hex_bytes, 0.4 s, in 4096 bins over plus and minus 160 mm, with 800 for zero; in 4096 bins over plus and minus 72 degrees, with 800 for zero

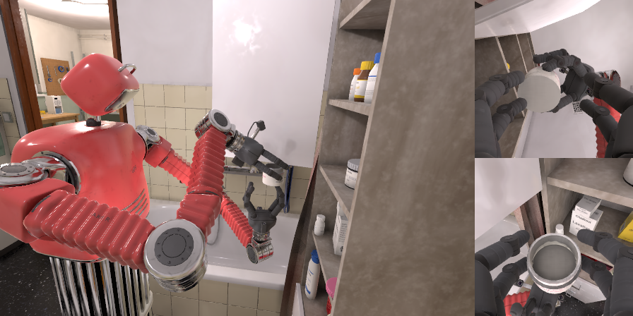R 126 233 686, 79 54 29, 34 0 -94, 53, tips 19 -35 147, 18 34 146, -18 35 147, -18 -35 147. L 98 309 704, 0 -100 0, -100 0 -4, 67, tips 18 41 147, 18 -41 147, -18 -41 147, -18 41 147. Camera 487, 1 29 96, 100 -4 0

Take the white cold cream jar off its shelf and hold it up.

7B26F87758258017E59368008008008008008008007F27FF80080080080080080080080080078D800800800800800800800800800800800800
